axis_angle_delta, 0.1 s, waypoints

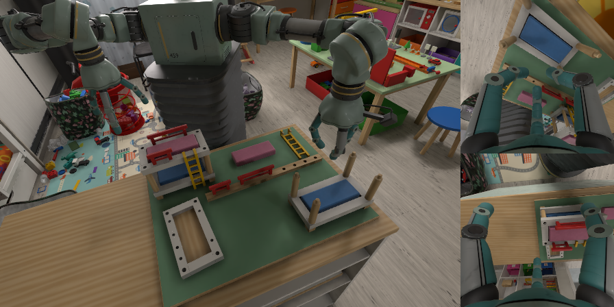R 448 -63 267, 0 0 -100, 0 100 0, 142, tips 0 -82 147, 71 41 147, -71 41 147. L 434 517 197, 1 1 -100, 99 12 1, 34, tips 0 25 147, 21 -12 146, -21 -13 146. Base. Camera 900 417 611, -68 -25 -69, -25 96 -10

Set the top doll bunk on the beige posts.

right position: 0.0 0.0 0.0; rotation: 0.70 -0.71 -0.01 0.1
left position: 5.6 -8.3 -1.3; rotation: 0.00 0.01 -1.00 15.3; gripper: 3.4; thumb: 0.0 -0.2 -0.1; index: 0.0 0.0 0.0; middle: 0.0 0.0 0.0
base: 0.0 0.0 0.0
